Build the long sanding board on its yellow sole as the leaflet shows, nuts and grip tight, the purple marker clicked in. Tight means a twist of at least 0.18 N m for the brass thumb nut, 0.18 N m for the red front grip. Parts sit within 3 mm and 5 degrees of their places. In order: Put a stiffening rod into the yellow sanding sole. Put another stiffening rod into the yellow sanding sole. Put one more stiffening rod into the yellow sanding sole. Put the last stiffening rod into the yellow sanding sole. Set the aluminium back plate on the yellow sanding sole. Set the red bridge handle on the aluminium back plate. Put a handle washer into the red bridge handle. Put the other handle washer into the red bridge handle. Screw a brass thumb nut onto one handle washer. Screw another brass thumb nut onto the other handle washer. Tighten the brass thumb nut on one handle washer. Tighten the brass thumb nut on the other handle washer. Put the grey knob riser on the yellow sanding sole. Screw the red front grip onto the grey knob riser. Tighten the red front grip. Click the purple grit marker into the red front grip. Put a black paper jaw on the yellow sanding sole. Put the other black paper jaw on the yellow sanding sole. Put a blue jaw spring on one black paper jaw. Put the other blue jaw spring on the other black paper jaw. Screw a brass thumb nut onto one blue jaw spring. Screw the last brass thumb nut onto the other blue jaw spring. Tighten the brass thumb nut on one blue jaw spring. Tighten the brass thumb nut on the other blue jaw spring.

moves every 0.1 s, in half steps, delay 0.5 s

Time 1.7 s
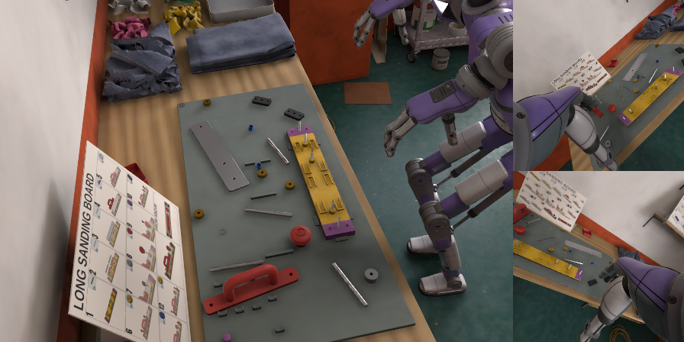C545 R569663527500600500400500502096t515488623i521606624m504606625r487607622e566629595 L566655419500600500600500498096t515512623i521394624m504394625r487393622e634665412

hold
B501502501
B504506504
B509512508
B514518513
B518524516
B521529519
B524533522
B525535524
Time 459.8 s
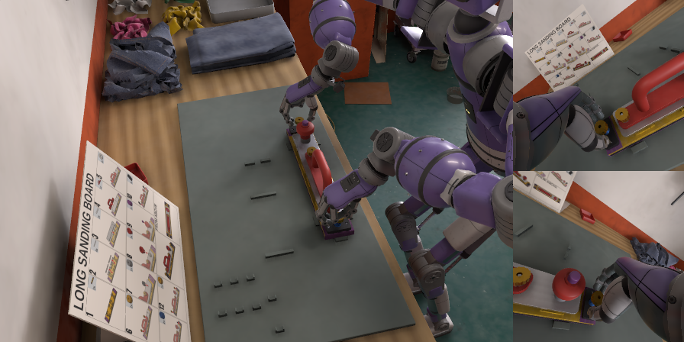C545 R516716517501600500400501502033t515523624i524571626m506571625r490540565e544640587 L532715427500600501595500532033t515477625i524429625m506429625r490459565e590648369

R497498501497438501500e497490497 L500500500499436497500e458460544
R497500501497450501500e496508498 L500500500498448499500e469466534
R497500501498474499500 L500498500498474499500
R500498500500492500500
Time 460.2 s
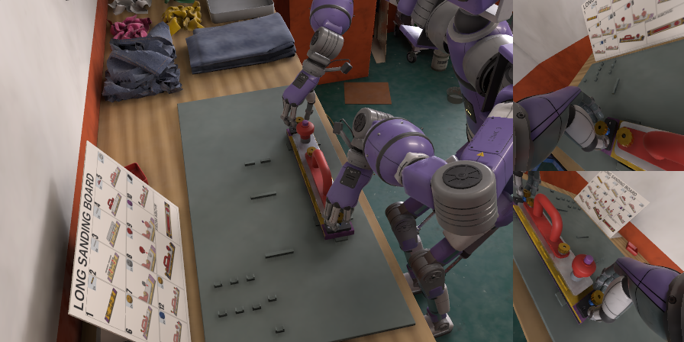C545 R516716517501600501424501435033t515523624i524571626m506571625r490540566e558642600 L532715427499600501550500587032t515477625i524429625m506429625r490459566e571650380

hold
R500500500 L500500500500500500500
hold
hold
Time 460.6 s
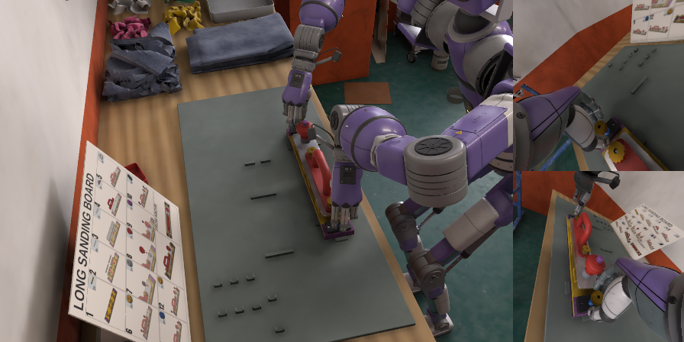C545 R516716517500600500460500408033t515523624i524571626m506571625r490540566e558640600 L532715427500600500506500600032t515477625i524429625m506429625r490459566e562643389

Rt500505500i500494500m500495500 L499500502t500494500i500505500m500504500
Re501508503
Rt500505500i500493500m500495500 Lm500504500
R500500500500502500500t500504500i500493500m500495500 L500500500500502500500t500495500i500505500m500504500
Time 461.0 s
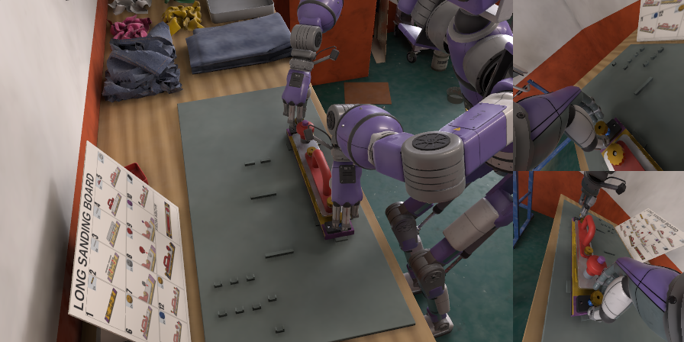C545 R516715517500600500463500407033t515523624i524571626m506571625r490540566e558640600 L532715427500600500503500600032t515477625i524429625m506429625r490459566e562642390

Rt500504500i500493500m500495500e503510503 Lt500500499i500505500m500504500e500500500
R500500500500504500500t500504500i499499499m500495500 L500500500500504500500i500505500m500504500
R501502503500510500500t500502500i499496499m500499500 L500500500500510500500i499500500m500505500
R500500500500518500500t501509498i498492498m500496498r500500499e506512505 L500500500500518500500t501491498i499503499m500502499e505498498
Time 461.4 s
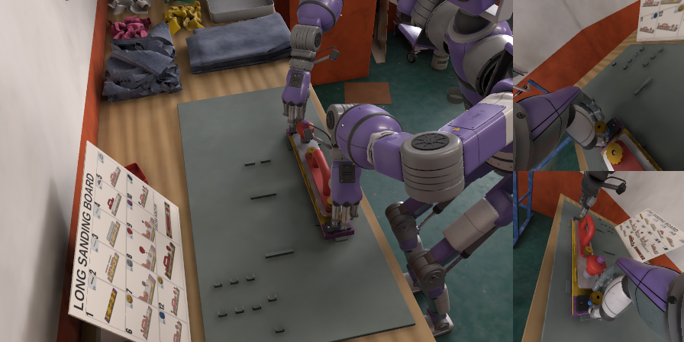C545 R516716517500600500463500407024t515527624i524566626m506567625r490540566e558641600 L532715427500600500503500600024t515472625i524434625m506432625r490459566e562642390

R502502501501540498500t502517495i498488497m500492496r500500497 L499502502500540500500t501482496i499507498m500505498r500500497
R502502501501560498500t503522492i498486495m500490495 L499502502502560501500e525480474
R502502501500574500500r500500497 L500500500500572500500m500506497r500500497
R500500500502584501500r500500497 L501500498500582500500t501484495i498508497m500507497r500500497
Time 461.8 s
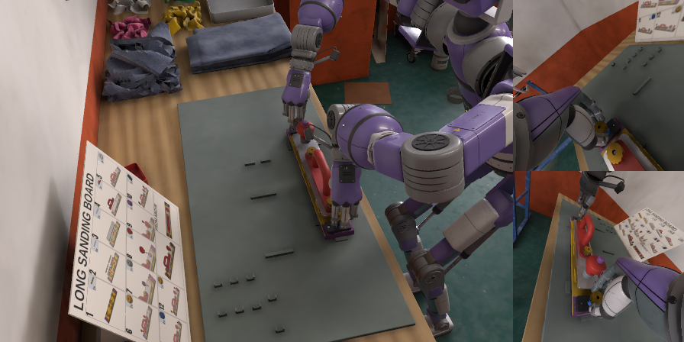C545 R516715517500600500461500408020t515528625i524563626m506563626r490540566e559642600 L532715427500600500506500600021t515473624i524437626m506436625r490459566e562642390

R498500499500594500500m499489496e459508470 L501500498500592500500t501481494i498509497m499509496e564486446
R499500497499600502500t503519494r500500497 L501500498500600500500t501480493r500500497
R499500497501602503500e421504433 L500502500500604500500r500499497e602516430
R501500498502604501500t503520493m500491496r500501497 L501500498502604501500e618532435
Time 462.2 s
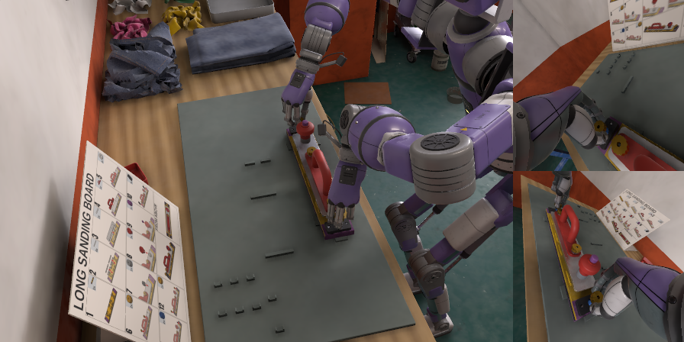C545 R516716517501600500433501425017t514530624i524562626m506563625r490540563e560645601 L532715427500600500538500593018t516470624i524438625m506436625r490459563e565640387

R498500499502606501500 L501500498502606501500i499509497r500499497
R498500499500598500500 L499502497502598501500
R499502497501592498500t504521493i497488496r500501499e447512423 L499502497502590501500
R499502497501580498500e456484427 L499500497502580501500t499481494i498509497r500499499
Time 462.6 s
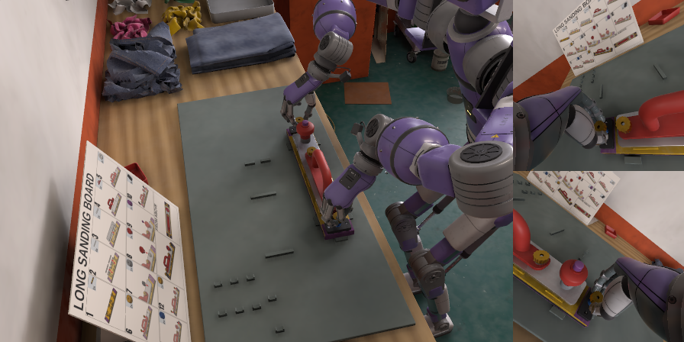C545 R516716517500600499401500484017t515530624i525561626m505562625r490540560e553648596 L532715428501600499587500549017t516469624i524438625m505436625r490459560e577637377

R499500497503570499500e465468433 L498500499502570501500
R498500499503564499500r499501499e473462444 L498500499502564501500e497486503
R498500499501558498500e481464456 L496500498500558500500e492504498
R498500499501538498500 L496500498502536501500
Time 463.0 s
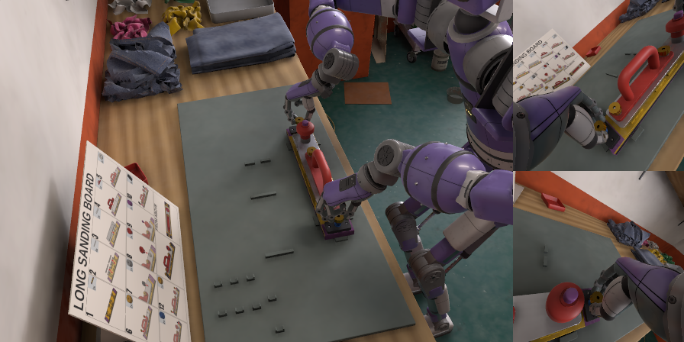C545 R516716517499600499416500554017t514530624i525561626m506562625r490541557e537651579 L532715427501600499597499477016t516469624i524439625m505436625r490458557e598641366

Re495488487 L496500500503514499500
hold
hold
Rt503517495i498490497m500493497 L496500498500498500500t499484495i499506498m501507497
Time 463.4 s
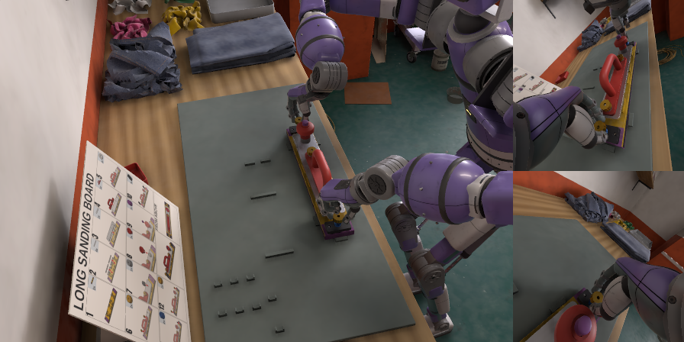C545 R515716517499600500453500588017t514530624i524561626m506562625r490542556e530647566 L533715427500600499574500433016t515469624i524439625m505436625r490457556e601637366

R498500499498498499500t501507498i499496499m500497499e500484496 L496500498500496500500t500494498i500502499m500503499
R499500497498492499500t500499500i500501500m500501500e500478496 L497500501500490500500t500501500i500499500m500499500e502510495
R499500497500484500500t500499500i500501500m500501500e501480498 L497500501500482500500t500501500m499499500e506516496
R500500500500462500500t500498500i500502500m500502500 L498502499501464498500t500501500i500498500m500498500
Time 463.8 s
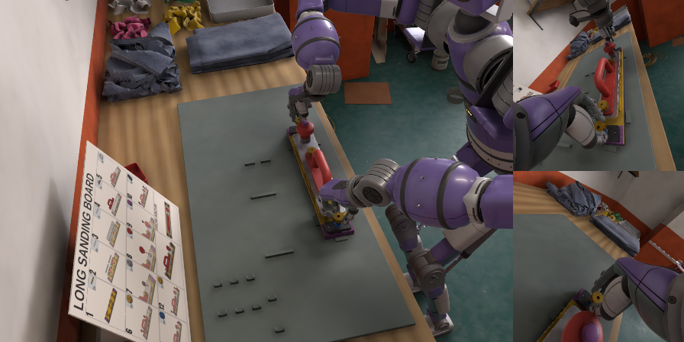C545 R515716517499600500463499593017t514530624i524561626m506562625r489543556e529644562 L533715427500600500566500425016t515470624i524439625m505437624r490457556e601639366

R500500500500442500500t500498500i500502500m500502500 L500502500501444498500t500501500i500497500m500497500
R502500501500432500500t500495500i500506500m500505500r500500501 L500500500498430499500t500504500i500493500m500495500r500500501
R502500501500424500500t500495500i500508499m500507500r500499505 L500500500497422501500t500505500i499492500m500495500r500502505e493530501
R500500500500414500500t501496500i499506499m500505500r501497506 L498500499499412502500t500504500i500494500r500503506
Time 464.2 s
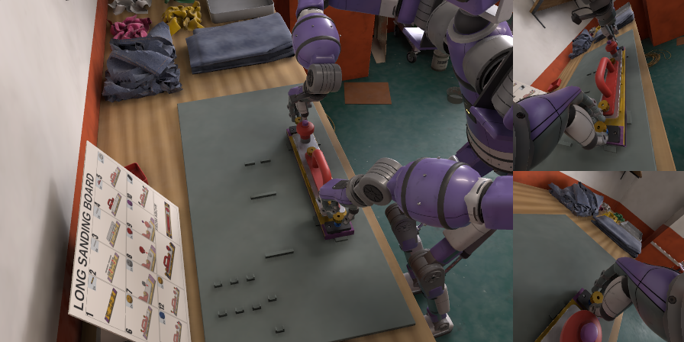C545 R515716517500600500460500592020t514529624i524563626m506564625r489543556e529641562 L532715427500600500569500428020t515472624i524438625m506436625r490457556e601640365

R500500500500404500500r501498507 L498500499501402503500m501498501r500502507
R501500503498400499500r501499505e572520603 L497498501499398502500r500501505e413508531
R501500503498394499500r500500504e590534611 L497500501500392500500r500500504
R500500504500394500500 L499500502498392499500
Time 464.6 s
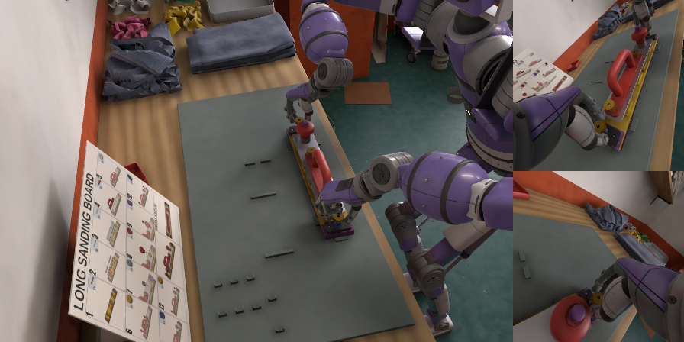C545 R515716517500600500426500568027t514525624i524567626m506567625r489543556e531639567 L532715427501600499592499461026t515474624i524433625m505432625r490457556e603643365

R501500503500398500500m501500500 L500500500498398499500
R501500503498404499500 L501500498498404499500e416512558
R499500502496412498500 L503502499499412497500e427488559
R497498501496426498500 L502502501497424497500e439468551
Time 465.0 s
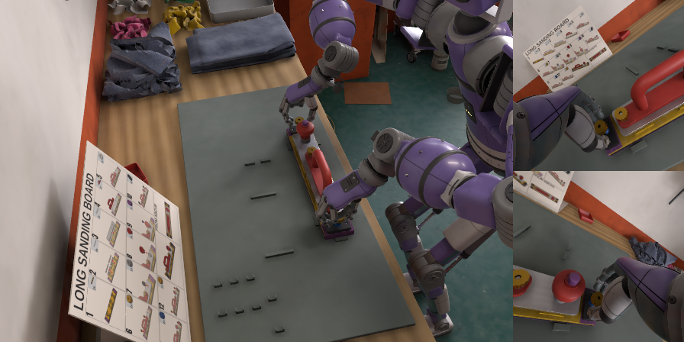C545 R516716517501600500400501504034t515522624i523571625m506571625r490540564e541639583 L532715427500600501595500530033t515477624i524429625m506429626r490460564e593647368

R496498500498434499500 L500500500497432497500e450462547
R497500501497440501500e494500499 L500500500499438497500e462462540
R497498501497458501500 L500498500498458499500
L500498500500482500500
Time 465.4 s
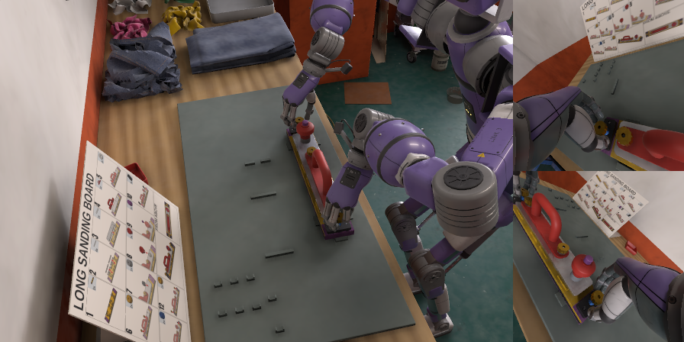C545 R516716517500600502423501437034t515522624i523571625m507571625r490540566e556642599 L532715427499600501552500585033t515477624i524429625m506429626r490460566e573650379

hold
R501500498
Rt500501500i500499500m500498500 Lt500498500m500502500
Rt500504500i500496500m500495500 Lt500495500i500504501m500506500
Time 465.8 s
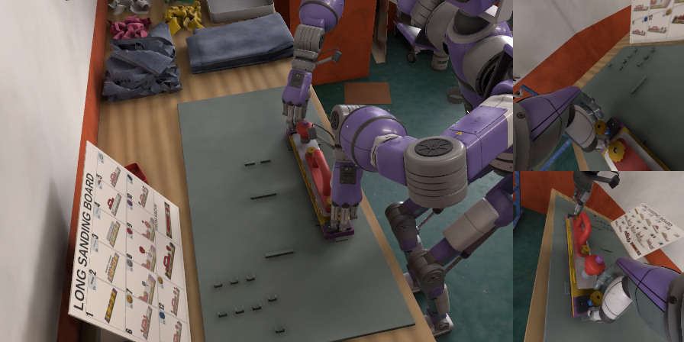C545 R516716517500600500459500409034t515522624i523571625m507571625r490540566e558639600 L532715427499600500507500600033t515477624i524429625m506429626r490460566e563644388

Re501510503
R503500499t500504500i500496500m500495500 L501500498t500495500i500504500m500506500
R503500499500502500500t500504500i500496500m500495500 L501500498500502500500t500496500i500507500m500506500
R500500500i500496500m500495500e503510503 Lt500499500i500507500m500506500
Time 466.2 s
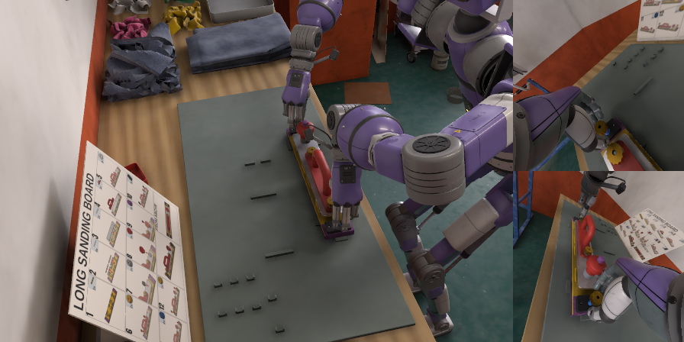C545 R516715517500600500463500407034t515522624i523571625m507571625r490540566e558639600 L532715427500600500503500600033t515477624i524429625m506429626r490460566e562643389

R500500500500502500500t500503500i500496500m499500500e502514505 L500502500498504499500t500501500m500506500e499494502
R500500500500508500500t500499500i500496500e505512504 L500500500498508499500i499507499m500500499e499490502
R500502500500516500500i500496500e505508504 L499500502500516500500t500491498i499504499m500504498e503490497
R502502501501536498500t500504499i500499500m500497499e512518508 L499502502502536501500t501482495i498507497m499507496r500500497
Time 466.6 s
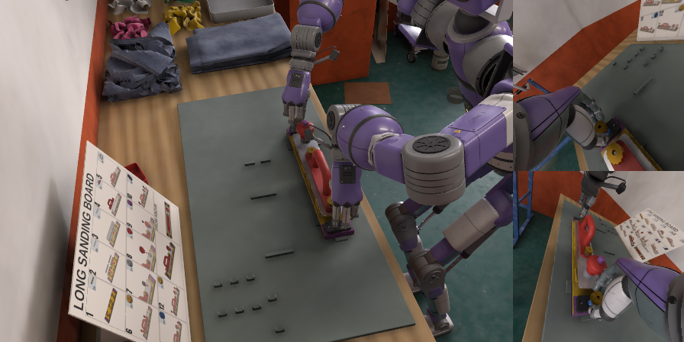C545 R516716517500600500463500407025t515527624i523567625m507566625r490540566e558641600 L532715427500600500503500600023t515473624i524433626m506436626r490460566e562643389

R502500501501558498500t501511498i499496499m500493498r500500498 L499500502500558500500t502476492i498510496m499511495
R500502500500570500500t501514497i499495498m500492498r500500497 L499500502500570500500t501483495i499508497m500508497r500500497
R500502500500580500500t502514496i499493497m500491497 L500500500500580500500m500508497r500500497
R500500500499592502500t502516495i499492497m500490496r500500497 L500500500500590500500t501481494i498510496m500509496
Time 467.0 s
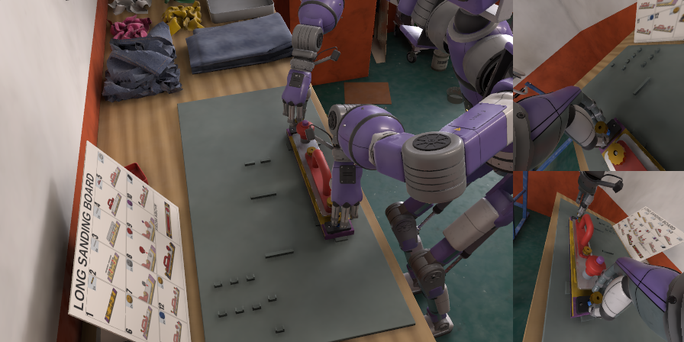C545 R516716517500600500459500409022t515527624i524563625m506565626r490540566e559642600 L532715427500600499508501600020t515474625i524439626m506438626r490460566e562642389

R498500499501598503500t502517494i498491497m500489495r500500497 L500500500500596500500t501479493i498511496m499510495r500500497e580490440
R498500499500604500500t502518494i498490497 L502500501503602499500m500511495r500500497e603502433
R498500499500606500500r500500497 L502500501503604499500m500510496e615522436
R498500499502606501500 L502500501500606500500r500499497
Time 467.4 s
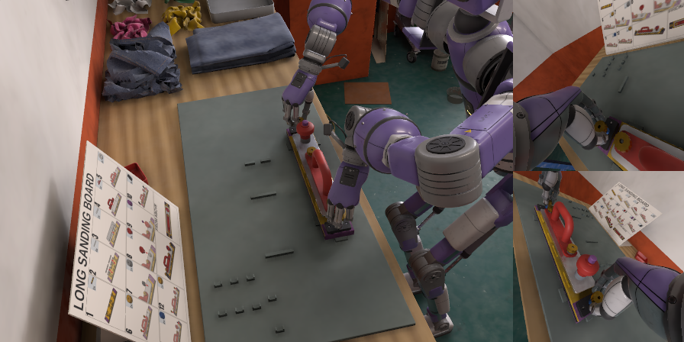C545 R516716517501600500425501434018t515530624i524562625m506564626r490540564e560646601 L532715427500600500548500588017t515471624i524439626m506439625r490460563e566640385

R500500500503600499500r500501497 L502500501500600500500
R500500500503592499500e443510417 L504500502503590499500
R501500498503584499500e452482423 L504500500503582499500m499511495r500499499
R501500498503572499500i498491497r500501499e463464437 L503500499503572499500
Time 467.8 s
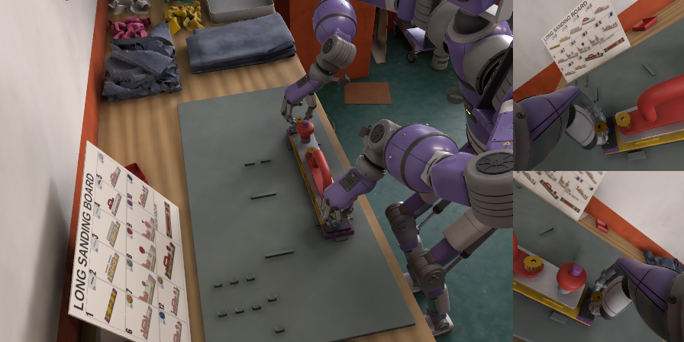C545 R516716517500600499400500499017t516531624i524562625m506563625r490540560e549649593 L532715427501600500594499535016t515471624i525439625m506439625r490460559e582639373

R500500500501566498500e472460446 L503500499503566499500e498484499
R500500500501560498500e480462453 L501500498501560498500t503480493r500499500e494502499
R501500498501542498500t502517494i499492497m499491496r500501499 L500500500500542500500
R503500499500518500500t501516495i499493498m499491497e495488487
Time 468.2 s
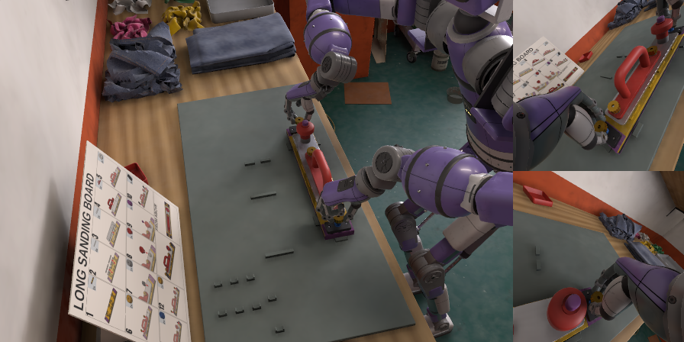C545 R516716517500600499423500564017t515530624i524562625m506563625r490541557e535653576 L532715427500600499594499466016t514470624i525439625m506438626r490459557e600641366

R502500501500504500500i499492497 Lt501481494m500510496
Lt501486496i498508497m500508497
Rt501513496i499493498m500492497 L503500499501500498500t500488497i498507498m500507498
Rt500506499i499497500m500497499 Lt500495499i499503499m500503499
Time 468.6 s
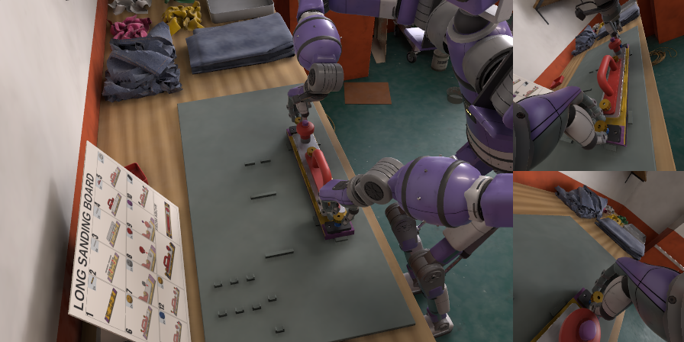C545 R515716517500600500460500592017t515531624i523562625m506564625r490542557e529645564 L532715427500600499568500427016t515470624i525439625m505439625r490458556e601638366

R503500499500498500500t500499500i500501500m500501500e500490500 L502500501501498498500t500500499i501500500m500500499
R501500498500492500500i500501500e500482496 L502500501500492500500t500501500i500499500m500499500e505510498
R501500498500486500500t500499500i500502500m500502500e501480498 L502500501500486500500t500501500i500499500m500499500e509518495
R502500501500466500500t500498500i500502500m500502500 L503502499501466498500t500501500i500498500m500498500
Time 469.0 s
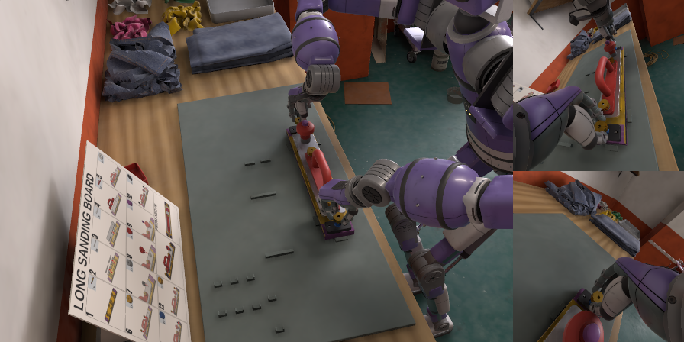C545 R515716517500600500464500593017t515531624i524562625m505563625r490543556e529644562 L532715427499600499566500425017t516471624i525438625m506439625r490457556e601639366

R500500500500446500500t500496500i500505500m500505500r500500501 L501500498501446498500t500504500i500495500m500495500
R500500500500434500500t500495500i500506500m500505500r500498505 L500500500500434500500t500505500i500492500m500492499r500502505
R500500500500426500500t500496500r500497506 L500500500499426502500i499493500m501492499r500503506e497530501
R501500503500416500500t500497500m501501500r500498507 L499500502499414502500i499497500m501496500r500502507
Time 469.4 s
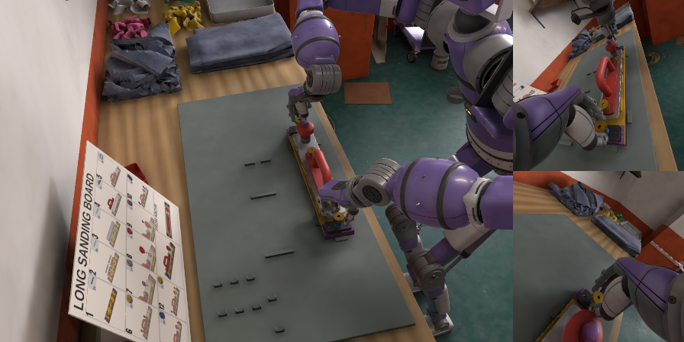C545 R515716517500600500460500592020t515529624i524564625m505565625r490543556e529642562 L532715427500600500569500427020t515473624i525437626m505437626r490457556e601640365

R501500503498406499500r500499505 L497498501500404500500m501500500r500500505
R502498501498400499500r500500504 L497496503499398502500r500500504
R500500500498396499500e582522605 L497500501499394502500m500501500e397508543
R499500502497394501500e594532602 L498500499500392500500
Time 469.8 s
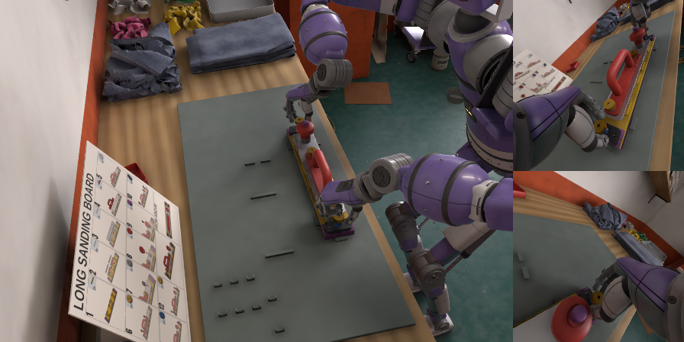C545 R516716516500600500428500570030t515525624i524570625m505570626r490542559e531640566 L533716427501600500591499458030t515476624i525431626m505431625r490459558e603643365

R498500504497398501500 L500500500498398499500
R500500504500402500500 L502502501497402497500e411520560
R499498502498410499500 L501502503497410497500e422498559
R497500501496424498500e522490514 L500502500499422497500e438474553
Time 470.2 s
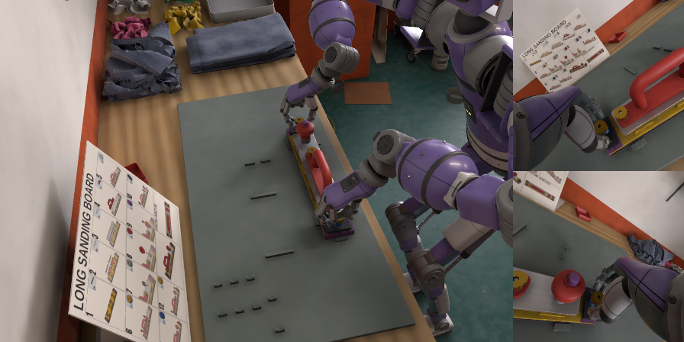C545 R516716516501600500400501507033t515523624i524571626m506571626r490540565e540638582 L532715427500600501596500527033t515478624i524429626m507429625r490460565e594648367

R496500500496432500500 L500500500498430499500e450464547
R497498501497438501500e496496498 L500498500498436499500e459460543
R497498501499456502500 L500500500499454497500e474472528
R498500499500476500500 L500500500
